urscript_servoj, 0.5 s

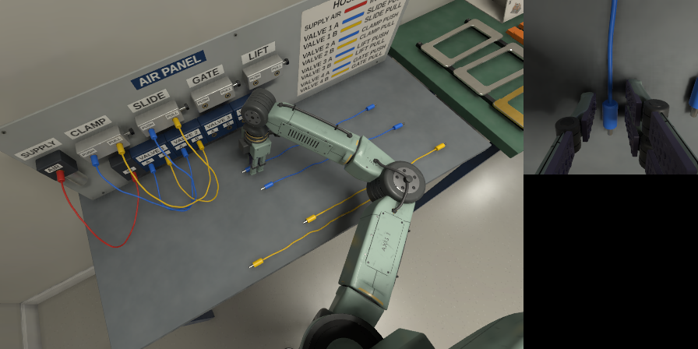R joints 62 90 -78 98 100 -96 -52, 729 -78 22, 0 18 -98, -100 1 0, 28. Torso joints 600. Base. Camera 338 38 753, 42 -15 -89, -48 -88 -8
servoj([1.0827, 1.5697, -1.3529, 1.7151, 1.7447, -1.6808, -0.9026])
rq_move(196)
set_torso([0.600])
set_base([0.000, 0.000, 0.0000])

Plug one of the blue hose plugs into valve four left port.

servoj([1.0831, 1.5681, -1.3538, 1.7160, 1.7432, -1.6797, -0.9027])
rq_move(255)
set_base([0.000, 0.000, -0.0002])
